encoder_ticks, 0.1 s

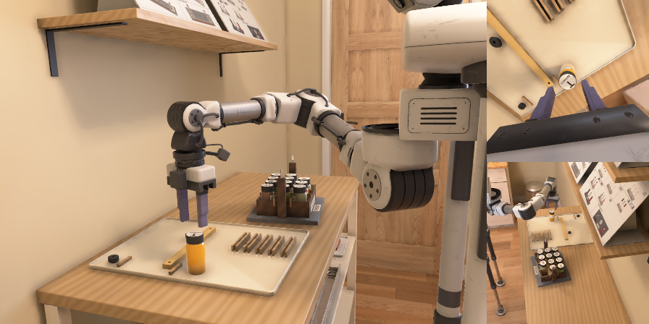R joints 55 109 -81 116 -69 89 -5, 658 44 131, 0 0 -100, -92 39 0, 52. Torso joints 625. Base. Camera 249 817 422, 34 -92 -19, -94 -34 -4
2678,3289,1123,3370,1263,3063,1993,52,625,0,0,2048

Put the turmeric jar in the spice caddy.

2678,3274,1095,3385,1236,3042,2002,52,625,0,0,2048
